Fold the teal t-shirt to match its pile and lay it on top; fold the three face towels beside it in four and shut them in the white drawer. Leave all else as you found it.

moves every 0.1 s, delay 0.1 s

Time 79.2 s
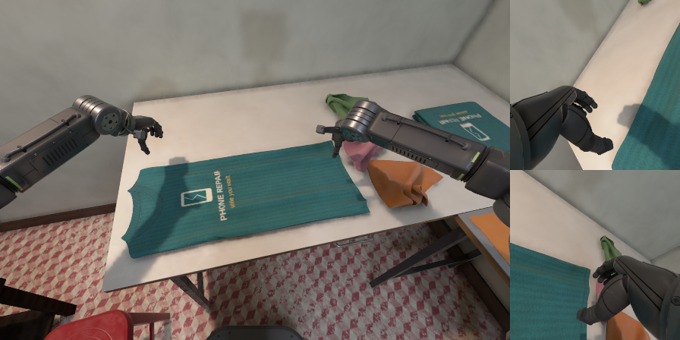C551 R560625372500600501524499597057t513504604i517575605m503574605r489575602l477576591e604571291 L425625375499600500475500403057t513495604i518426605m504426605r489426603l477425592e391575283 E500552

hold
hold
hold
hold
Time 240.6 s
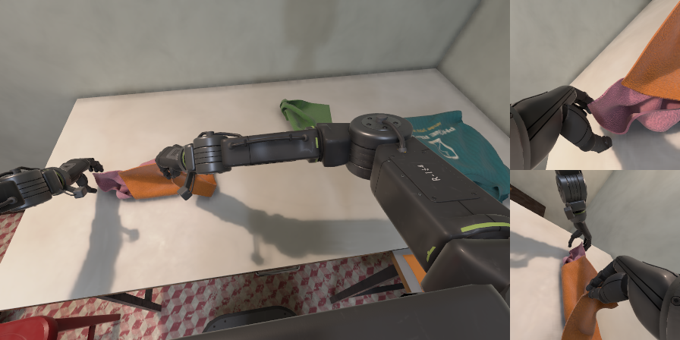C554 R449623335476597511415474546000t509538604i518544606m501544607r490535600l477541591e554576318 L388641344499598518505518402051t513492604i518429606m504429605r490428602l477427592e376557254 E491554

R506485500500501500500 L498490498
R509475501501502499500 L496483497500502501500
R513467502501503499500 L496478497500503501500e497486494
R516462502501504499500 L496475496499504500500e497485493
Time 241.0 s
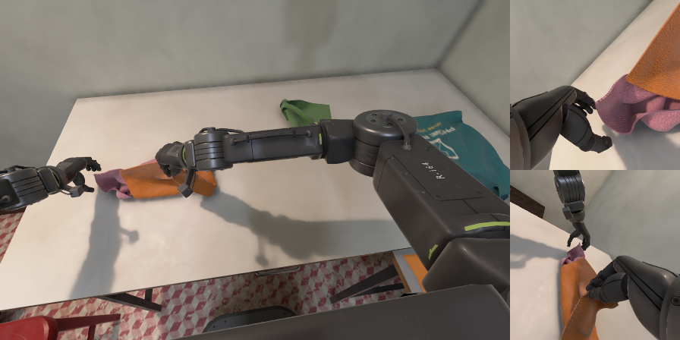C554 R450619335476597511415474546000t509538604i518544606m501544607r490535600l477541591e556574318 L387638343499598518505518402051t513493604i518429606m504429605r490428602l477427592e376556253 E491554

R517461502501504499500 L497475495499505500500e497486492
R518462503501505500500e508482503 L499474495500506500500e498485491
R519463503501505500500e515478503 L501475494500507500500e499486491
R522464504500506500500 L504475492501509500500e498487488
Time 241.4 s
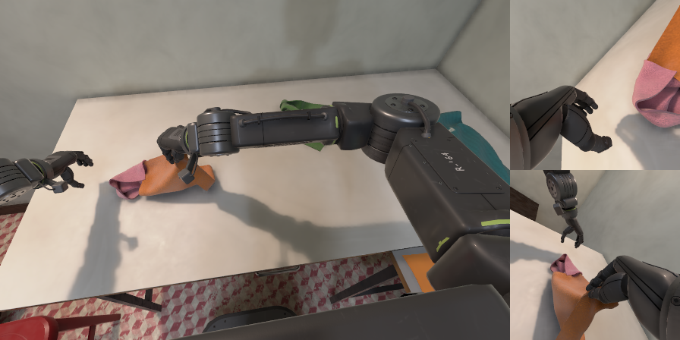C554 R455607336478597513417474550000t509538604i518544606m501544607r490535600l478541591e560568320 L386631342500599517499517401051t513493604i518429606m504429605r490428602l477427592e375551249 E491554

R523464504500506501500 L507474489501512500500e498487486
R524465504501507501500 L510473485501515500500e497491481
R525465504501508502500 L513473482502517500500e496500476
R526465504502510502500 L517474480502519499500e495509472
